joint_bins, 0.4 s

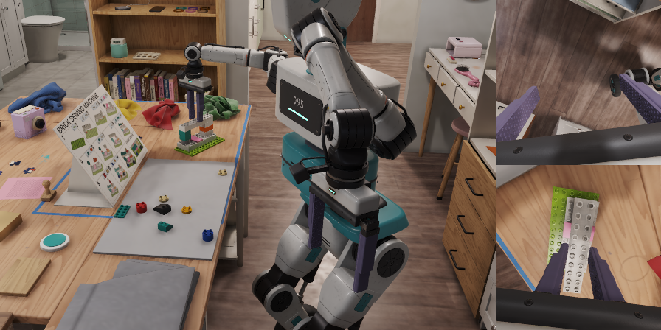R joints 105 119 -98 88 82 -95 -56, 166 -695 115, 0 -1 -100, 42 -91 1, 32. L joints 143 -10 117 103 40 71 110, 355 471 287, 0 0 -100, 0 -100 0, 128. Torso joints 303. Base. Camera 838 1064 861, -41 -79 -45, -89 45 1

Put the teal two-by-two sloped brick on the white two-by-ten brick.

125 127 140 144 131 116 135 87 128 128 128 128 128 128 128 255 128 128 128 128
